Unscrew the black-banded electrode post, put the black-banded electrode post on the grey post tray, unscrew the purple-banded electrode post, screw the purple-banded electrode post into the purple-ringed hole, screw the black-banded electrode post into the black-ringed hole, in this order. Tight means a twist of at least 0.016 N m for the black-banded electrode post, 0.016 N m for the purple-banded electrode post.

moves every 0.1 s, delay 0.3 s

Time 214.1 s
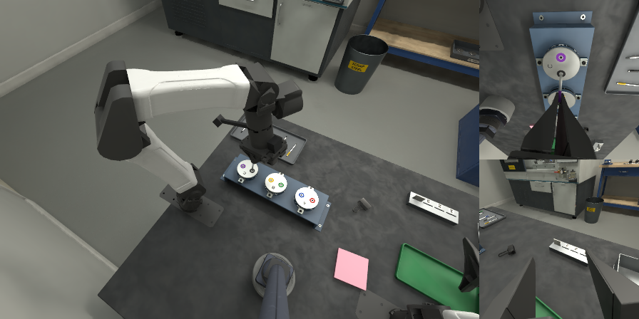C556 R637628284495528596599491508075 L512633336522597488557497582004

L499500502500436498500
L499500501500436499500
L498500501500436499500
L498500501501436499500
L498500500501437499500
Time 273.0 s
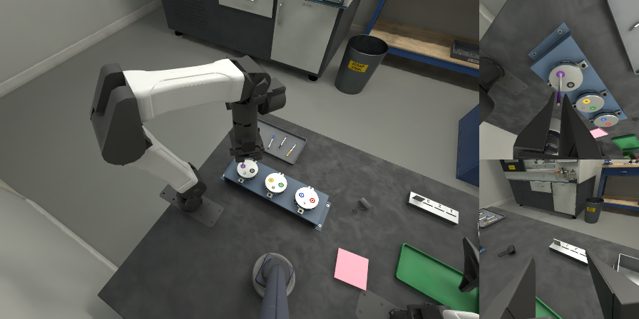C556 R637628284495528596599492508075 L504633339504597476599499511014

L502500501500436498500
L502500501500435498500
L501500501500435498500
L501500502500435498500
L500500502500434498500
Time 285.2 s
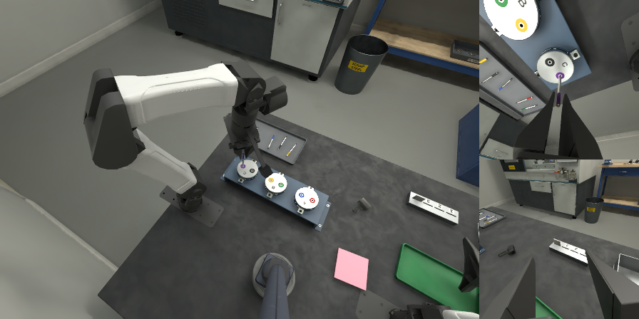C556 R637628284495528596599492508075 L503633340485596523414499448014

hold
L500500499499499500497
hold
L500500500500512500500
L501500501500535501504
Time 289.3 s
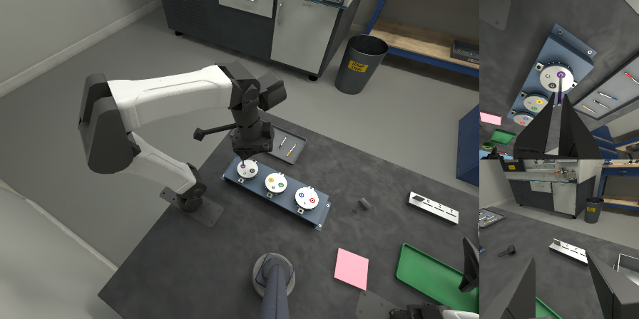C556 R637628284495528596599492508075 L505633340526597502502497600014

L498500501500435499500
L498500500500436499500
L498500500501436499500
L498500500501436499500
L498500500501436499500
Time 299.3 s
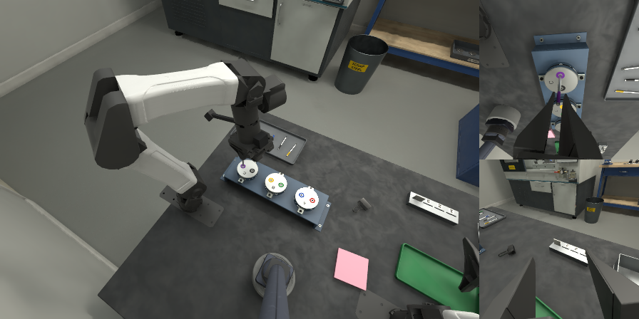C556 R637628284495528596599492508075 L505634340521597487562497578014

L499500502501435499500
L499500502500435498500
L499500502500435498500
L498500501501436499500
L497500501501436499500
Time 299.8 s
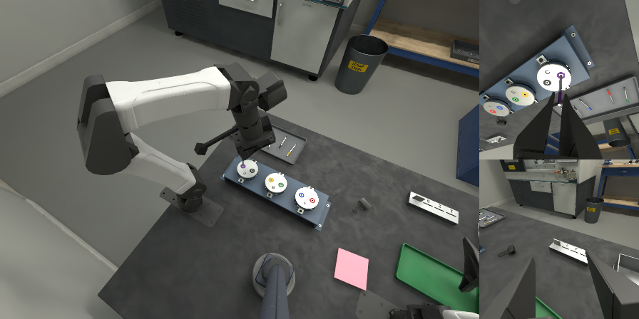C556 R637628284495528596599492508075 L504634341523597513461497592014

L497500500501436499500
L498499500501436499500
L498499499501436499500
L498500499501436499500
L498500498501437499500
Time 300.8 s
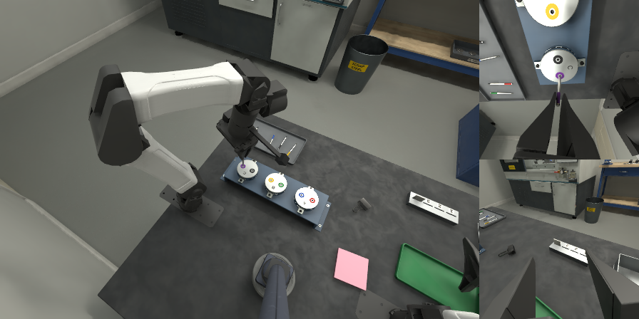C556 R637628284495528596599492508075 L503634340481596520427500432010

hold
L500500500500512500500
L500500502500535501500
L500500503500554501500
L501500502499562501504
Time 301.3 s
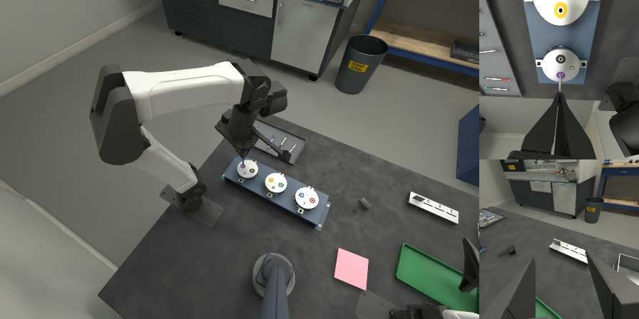C556 R637628284495528596599492508075 L503634340482596521425500434004

L502500502499564501500
L502500502500564502500
L503500502500565501500
L503500501500564501500
L503500501500564501500
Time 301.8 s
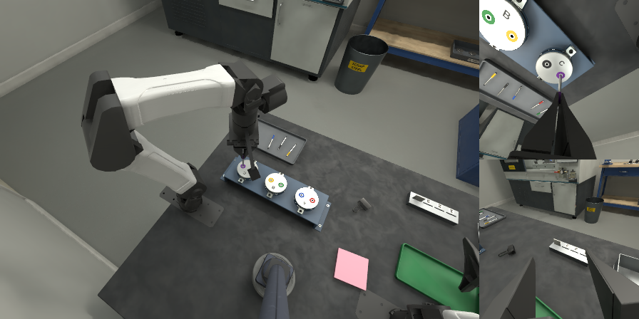C556 R637628284495528596599492508075 L503634341505596527403498523004

L503500500500565501500
L503500500500565501500
L503500499500565500500
L502500499500564500500
L502500498500565500500
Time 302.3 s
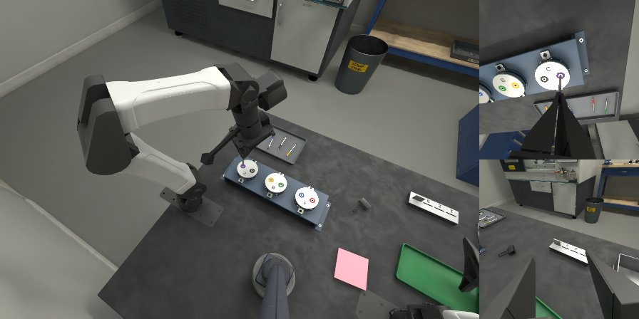C556 R637628284495528596599492508075 L504634341524597510473497596004

L502500498500565501500
L501500497499565501500
L500500497499565501500
L499500497499565501500
L499500497499552500500
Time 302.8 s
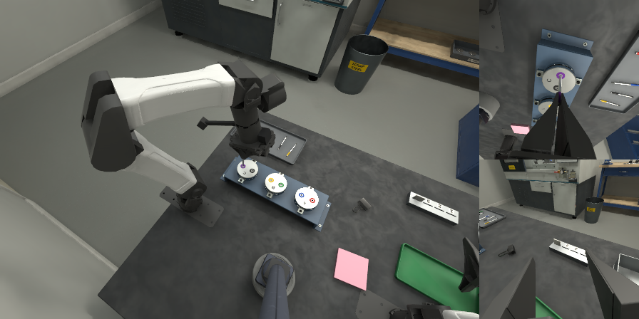C556 R637628284495528596599492508075 L505634340519597484571498571004

L500500498499529500500
hold
hold
L501499499499501500510
hold
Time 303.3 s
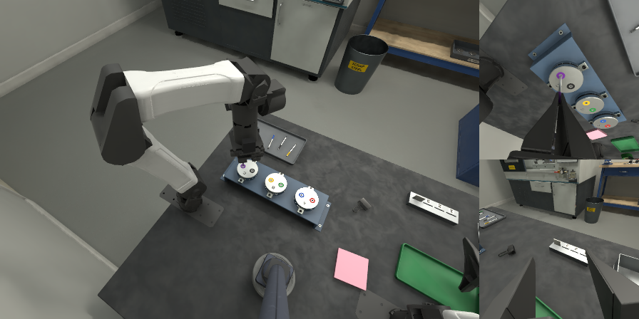C556 R637628284495528596599492508075 L504634339503597476599499510004

hold
L500500499
L500500499500496499500
L501500500500476499500
L502501501500453499500
L502501501500440498500
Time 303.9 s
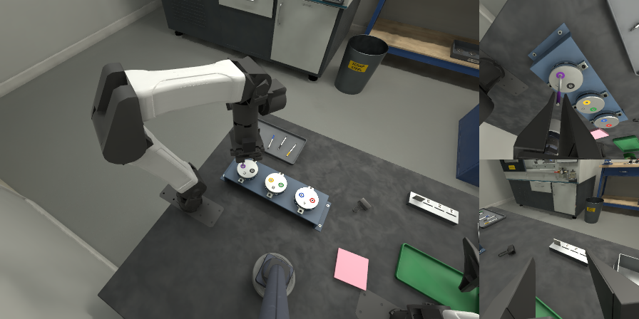C556 R637628284495528596599492508075 L504634339503597476599499510014

L502500501500436498500
L502500501500436498500
L501500502500436498500
L500500502500436498500
L500500502500435498500
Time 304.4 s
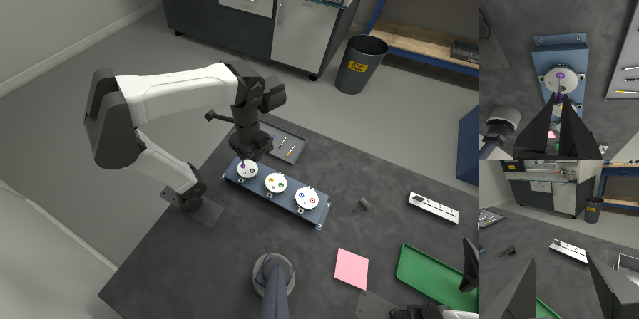C556 R637628284495528596599492508075 L505634340521597487562497579014

L500500502501436498500
L499500502501435498500
L498500501501436499500
L498500501500436499500
L498500500500436499500
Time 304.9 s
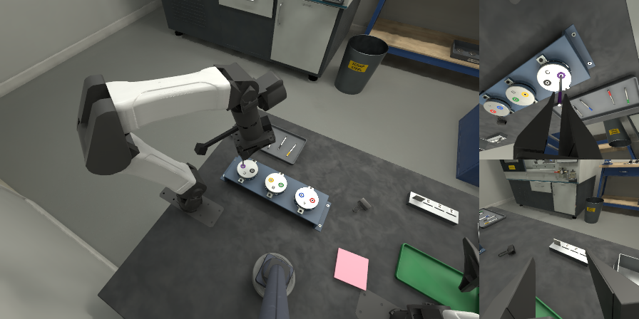C556 R637628284495528596599492508075 L504634341523596513462497592014

L498499499501436499500
L497499500501437499500
L497500500501437499500
L498500499501436499500
L498500498501440500496
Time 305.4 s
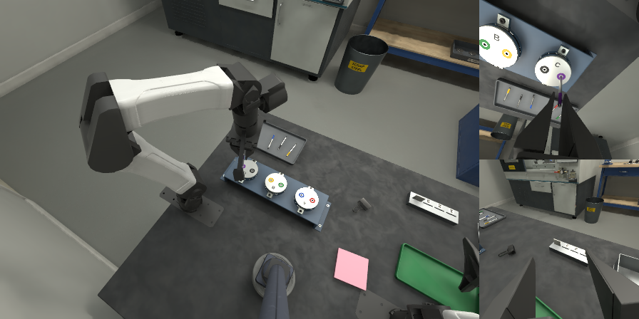C556 R637628284495528596599492508075 L504634340502596527401498512014

L498500499501459500500
L499500500501481500497
hold
L499499500500499501497
hold
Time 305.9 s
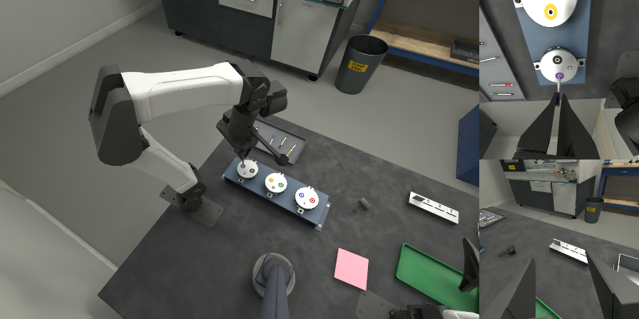C556 R637628284495528596599492508075 L503634340482596521426500433005

L499499500500504500500
L500500501500523500504
L500500502500546501500
L500500503500559502500
L501500502499563502500
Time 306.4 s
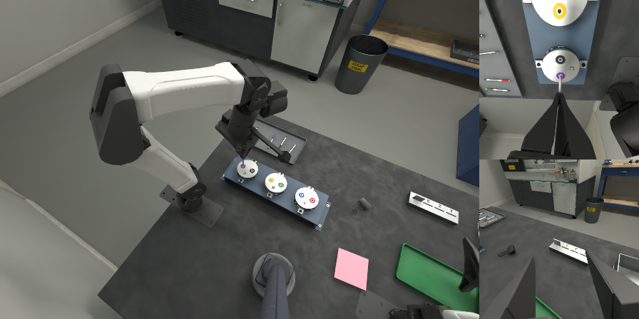C556 R637628284495528596599492508075 L503634340482596521425500434004

L502500502500564501500
L502500502500564501500
L503500502500564501500
L503500501500564501500
L503500501500564501500
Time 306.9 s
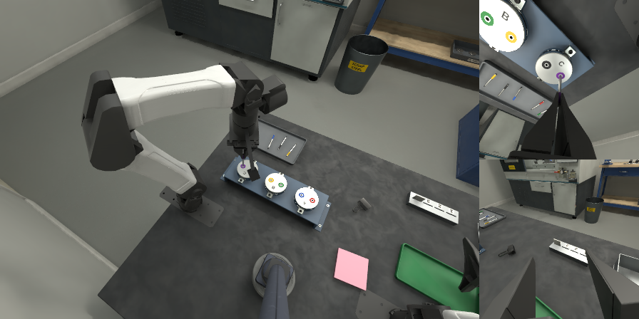C556 R637628284495528596599492508075 L503634341508596527406498534004

L503500500500564501500
L503500500500564501500
L503500499500565501500
L503499499500565500500
L502499498499565500500
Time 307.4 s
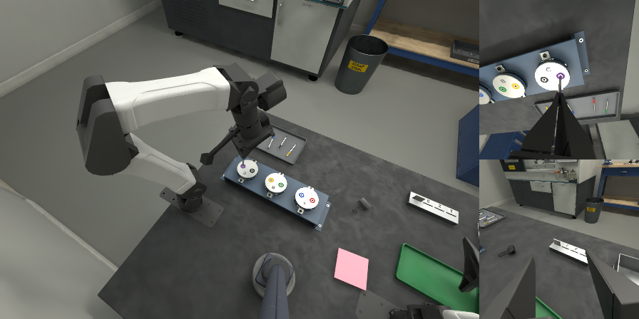C556 R637628284495528596599492508075 L504634341525597507483497599004

L501499498499565500500
L501500497499564500500
L500500497499564500500
L499499497499561501500
L499499497499541500500
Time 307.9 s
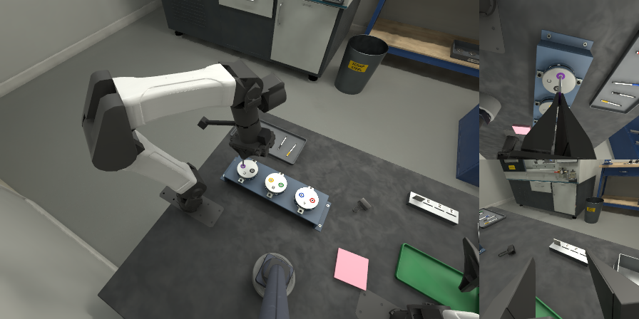C556 R637628284495528596599492508075 L505634340519597484571498570004

hold
hold
L501499499500501500500
hold
hold
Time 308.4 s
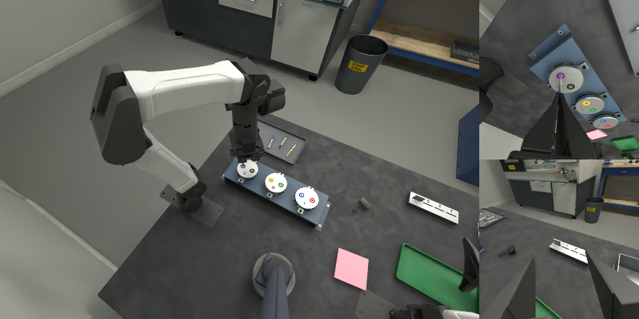C556 R637628284495528596599492508075 L504634339504597476599499511004

L500499500500500500510
hold
hold
hold
L500499500500496500500
L501499500500476499500
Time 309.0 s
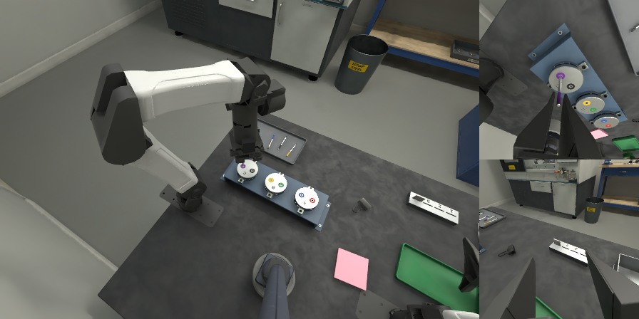C556 R637628284495528596599492508075 L504634339503597476599499510014

L502500501500454499500
L502500501500441498500
L502500501500437498500
L502500501500437498500
L501500502500436499500
L501500502500437499500
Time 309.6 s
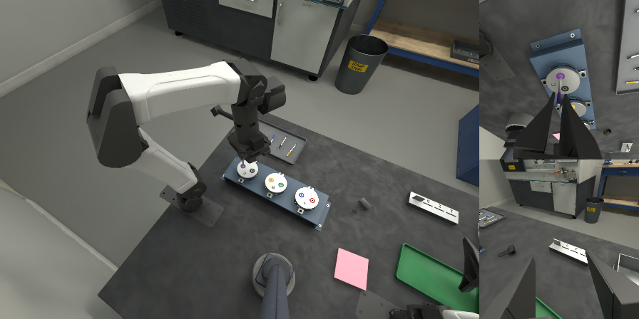C556 R637628284495528596599492508075 L505634340517597483577497564014

L500500502501437498500
L500500502501435498500
L499500502501436498500
L498500502501436498500
L498500501501437499500
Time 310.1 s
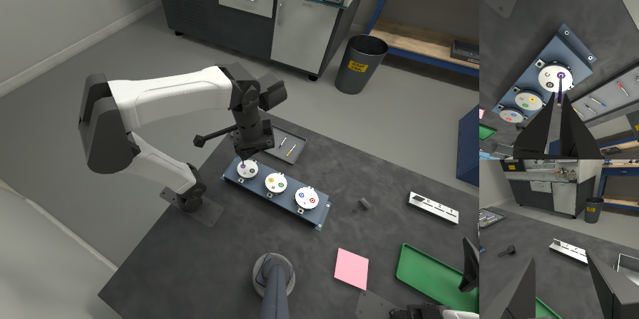C556 R637628284495528596599492508075 L505634340525597508483497598014

L497500500500436499500
L497500500501436499500
L498500499501437499500
L498500499501436499500
L498500499501436499500
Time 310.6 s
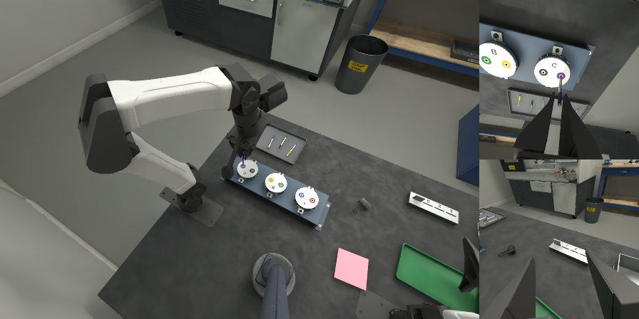C556 R637628284495528596599492508075 L504634341507596526406498534014

L498499499501441499496
L498499500501459500500
L499500500501481500496
L500500500500495500497
hold
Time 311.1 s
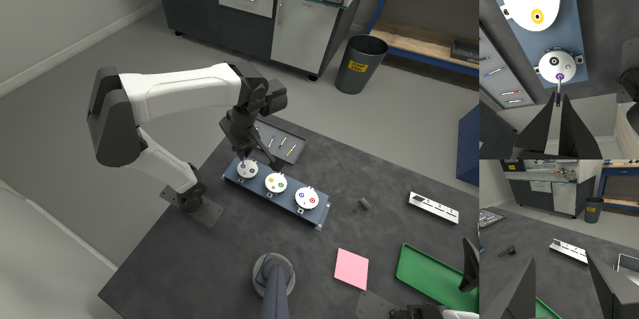C556 R637628284495528596599492508075 L503634340482596521423500436010

L500500500500500500497
hold
hold
L500500499500504500504
L500500501500523501500
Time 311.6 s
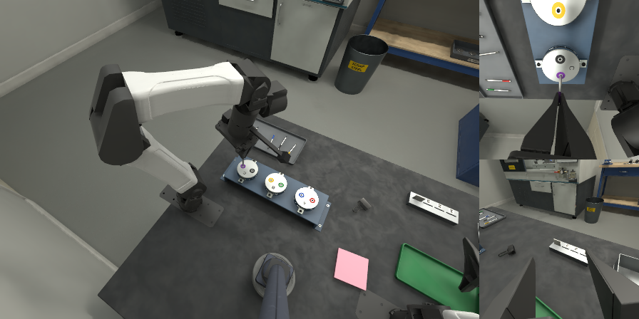C556 R637628284495528596599492508075 L503634340481596521426500432004

L500500502500545501500
L500500503500559501500
L501500502499562501500
L502500502500563502500
L502500502500564502500
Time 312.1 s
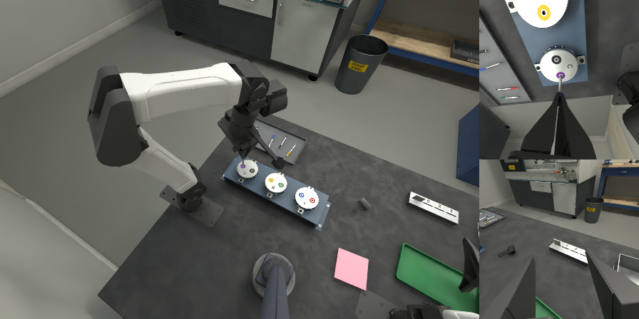C556 R637628284495528596599492508075 L503634340490596526407500464004

L503500501500564501500
L503500501500564501500
L503500500500564501500
L503500500500564501500
L503500499500564501500
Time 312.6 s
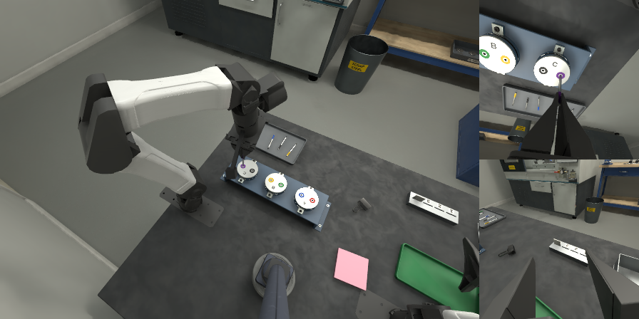C556 R637628284495528596599492508075 L504634341515596523422497563004

L502500499500564501500
L502500499499564501500
L502500498499564501500
L501500498499565500500
L500500497499564500500
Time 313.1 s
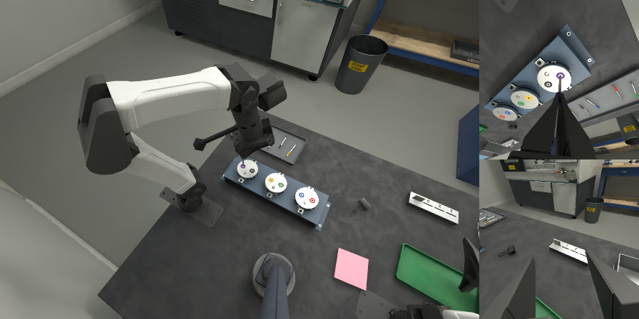C556 R637628284495528596599492508075 L505634341525597496526497597004

L500500497499564500500
L499500497499559501500
L499500498499540500500
L500500499500519500500
hold
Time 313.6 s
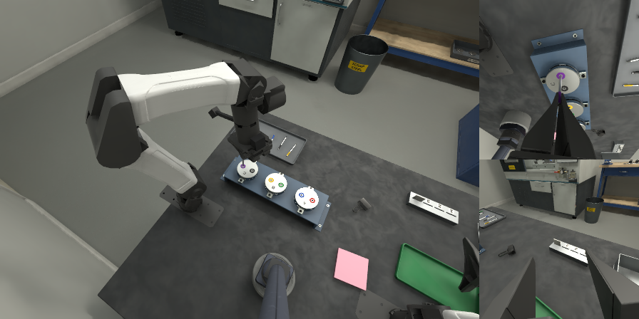C556 R637628284495528596599492508075 L505634340510597478594499535004

hold
L500500500500500500510
hold
hold
hold
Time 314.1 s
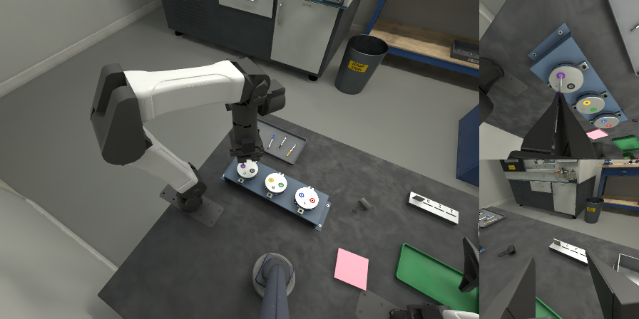C556 R637628284495528596599492508075 L504634339504597476599499510005

L501500500500497500500
L501500501500477499500
L502500502500454499500
L503500501500440499500
L502500501500438498500
L501500502500437498500
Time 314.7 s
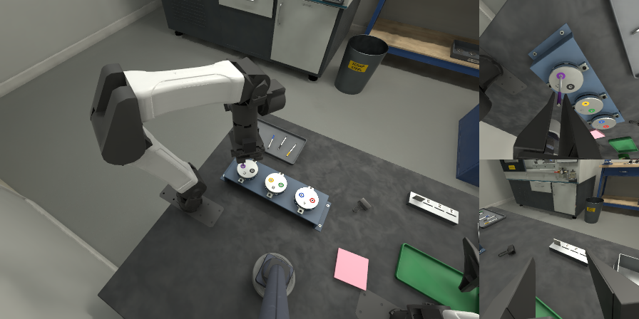C556 R637628284495528596599492508075 L505634340511597478593498537014

L501500502500437498500
L501500502500437499500
L500500502501437499500
L500500502501436498500
L499499501501436498500
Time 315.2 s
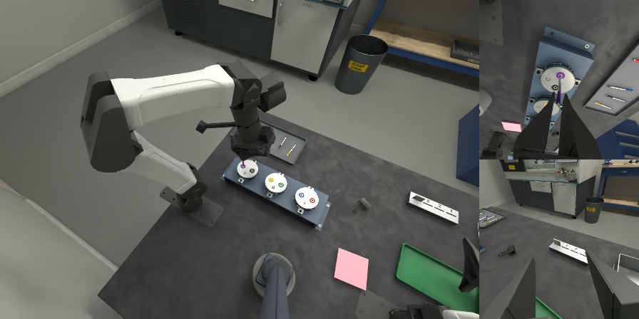C556 R637628284495528596599492508075 L505634340525597496526497596014

L498499501501436498500
L498500501501437499500
L498500500501437499500
L497500500501437499500
L497499500501437499500
